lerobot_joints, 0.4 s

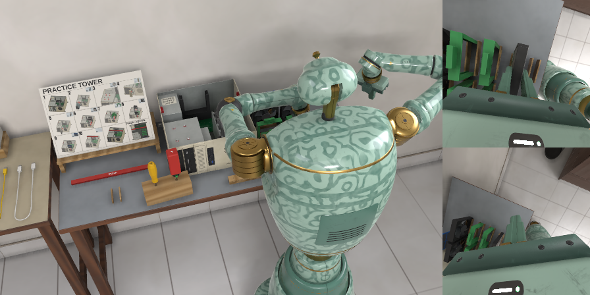R joints 123 69 -109 134 -137 120 76, 386 -338 1080, 20 -27 -94, -82 -58 -1, 0. L joints 85 3 -97 84 103 -73 11, 435 -117 916, 0 -34 -94, -100 0 0, 20. Torso joints 346. Base. Camera -878 482 2238, 70 -12 -70, -22 -97 -6
{"right_j1.pos": 123.2, "right_j2.pos": 69.4, "right_j3.pos": -108.6, "right_j4.pos": 133.6, "right_j5.pos": -137.3, "right_j6.pos": 119.7, "right_j7.pos": 75.5, "right_grip.pos": 0, "left_j1.pos": 85.0, "left_j2.pos": 3.4, "left_j3.pos": -96.8, "left_j4.pos": 83.9, "left_j5.pos": 102.7, "left_j6.pos": -72.7, "left_j7.pos": 11.3, "left_grip.pos": 18, "t1.pos": 345.9, "forward.pos": 0.0, "left.pos": 0.0, "turn_left.pos": 0.0}

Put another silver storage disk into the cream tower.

{"right_j1.pos": 123.2, "right_j2.pos": 69.4, "right_j3.pos": -108.6, "right_j4.pos": 133.6, "right_j5.pos": -137.3, "right_j6.pos": 119.7, "right_j7.pos": 75.6, "right_grip.pos": 0, "left_j1.pos": 92.7, "left_j2.pos": 4.1, "left_j3.pos": -94.7, "left_j4.pos": 87.3, "left_j5.pos": 110.5, "left_j6.pos": -76.8, "left_j7.pos": 14.5, "left_grip.pos": 0, "t1.pos": 346.2, "forward.pos": 0.1, "left.pos": -0.1, "turn_left.pos": 0.0}
